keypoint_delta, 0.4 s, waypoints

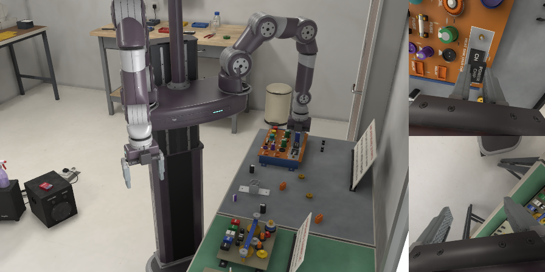R -195 692 1010, 0 100 0, 91 0 40, 94. L 391 850 1500, -1 100 0, 96 0 -29, 25. Base. Camera 938, -1 47 88, 100 1 0

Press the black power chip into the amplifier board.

R500500500 L498520509491501503511501500 B500500500
